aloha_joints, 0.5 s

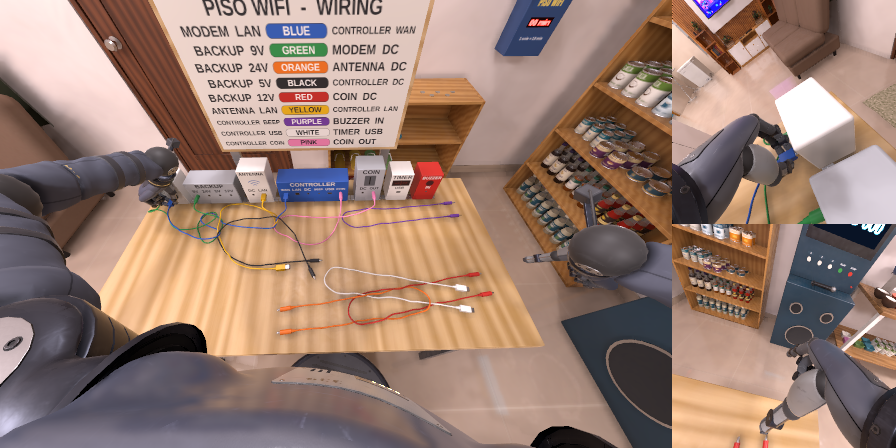R joints 97 78 -114 128 -138 92 -33, 451 -421 162, 34 3 -94, 10 -100 0, 72, tips 15 -12 123, 15 106 124, 6 43 74, -10 40 66, -21 39 60. L joints 80 68 -110 66 -121 69 -60, 488 673 53, 11 3 -99, 26 -97 0, 10, tips 14 -36 124, 23 -61 125, 6 -61 125, -10 -43 56, -22 -42 51. Torso joints 722. Base. Head 13 54. Camera 121 16 624, 57 13 -81, 22 -97 0
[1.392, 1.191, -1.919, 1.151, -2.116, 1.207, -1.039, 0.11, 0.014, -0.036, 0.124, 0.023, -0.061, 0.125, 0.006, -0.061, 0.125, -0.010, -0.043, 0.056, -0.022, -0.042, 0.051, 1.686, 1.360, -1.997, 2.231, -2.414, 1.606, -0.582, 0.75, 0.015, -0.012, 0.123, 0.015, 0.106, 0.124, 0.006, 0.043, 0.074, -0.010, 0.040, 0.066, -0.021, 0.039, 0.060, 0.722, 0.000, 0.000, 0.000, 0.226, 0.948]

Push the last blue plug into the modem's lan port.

[1.384, 1.155, -1.912, 1.092, -2.100, 1.198, -1.063, 0.00, 0.017, -0.061, 0.113, 0.021, -0.047, 0.120, 0.005, -0.048, 0.119, -0.010, -0.044, 0.056, -0.021, -0.041, 0.051, 1.685, 1.357, -1.997, 2.228, -2.413, 1.605, -0.582, 0.75, 0.015, -0.012, 0.123, 0.016, 0.106, 0.124, 0.006, 0.043, 0.074, -0.010, 0.040, 0.066, -0.021, 0.039, 0.060, 0.722, 0.000, 0.000, 0.000, 0.227, 0.948]
